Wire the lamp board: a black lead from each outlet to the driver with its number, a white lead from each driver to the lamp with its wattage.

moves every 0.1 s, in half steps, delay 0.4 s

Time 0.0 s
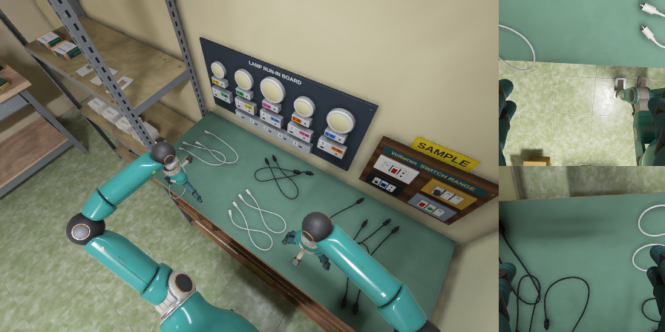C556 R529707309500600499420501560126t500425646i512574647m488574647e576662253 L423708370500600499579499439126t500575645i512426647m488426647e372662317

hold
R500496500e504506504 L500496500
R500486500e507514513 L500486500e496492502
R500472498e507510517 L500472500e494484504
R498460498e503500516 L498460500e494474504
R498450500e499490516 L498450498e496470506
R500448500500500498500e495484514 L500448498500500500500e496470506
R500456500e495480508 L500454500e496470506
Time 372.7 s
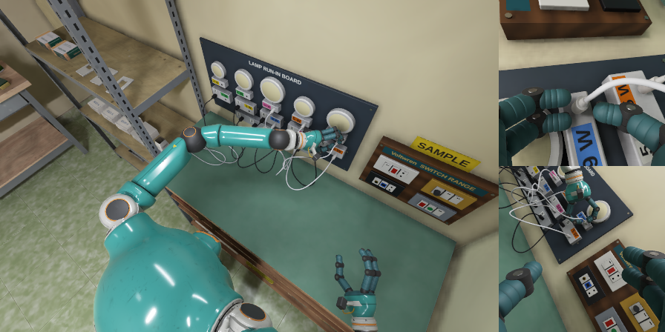C556 R559690302501492600554416493079t500452646i512547647m488548647e537630210 L567684400593534516466594501019t500519630i512483631m488483630e438665397

L437480480
L426478475e436486530
L428478475e440484526
L441482478
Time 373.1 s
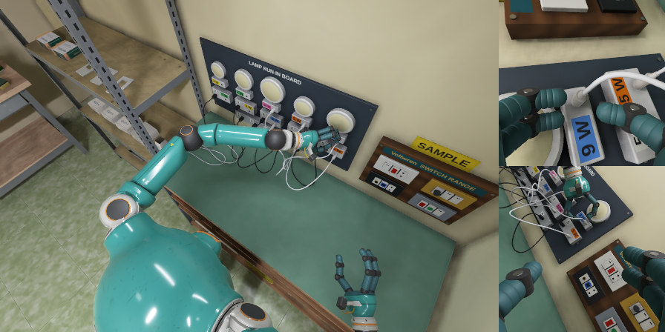C556 R559690302501492600554416493079t500452646i512547647m488548647e537630210 L561682399593534516466594501027t500522630i512479631m488477631e431665401

L467490486
hold
hold
hold
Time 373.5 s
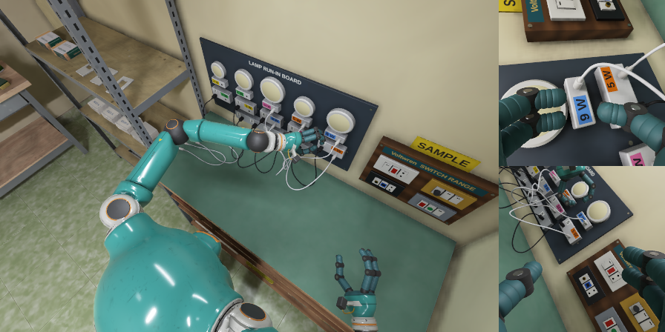C556 R559690302501492600554416493079t500452646i512547647m488548647e537630210 L546677394593534516466594501027t500522630i512479631m488478630e419663406

hold
hold
L481504487500498504500
L459508477501494508500
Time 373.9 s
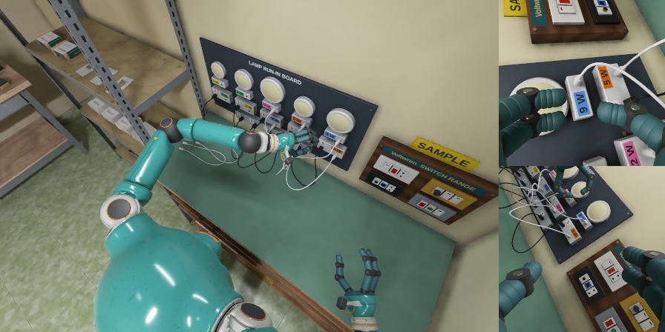C556 R559690302501492600554416493079t500452646i512547647m488548647e537630210 L543676393593534516466594501026t500522630i512479631m488478630e418662407

L437512484505486514500
L422520497505480520500
L413526512504478524500e460466505
L410532526504478526500
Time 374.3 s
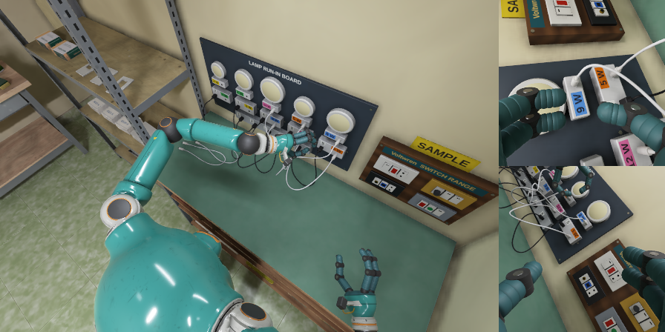C556 R559690302501492600554416493079t500452646i512547647m488548647e537630210 L539677390591536518463593501026t500522630i512479631m488479630e416662407

L409532534502476526500
L409536536500476526500
L409534538500478524500
L411534540501478522500e452484501
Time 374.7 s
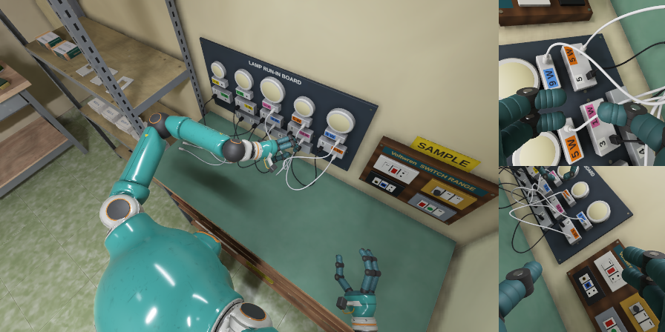C556 R559689302501492600554416493079t500452646i512547647m488548647e537630210 L520683393580550534448585497026t500522630i512479631m488479630e407656409

L413534542501478522500
L413534542499480522500
L413536544499480520500
L413536546499478520500
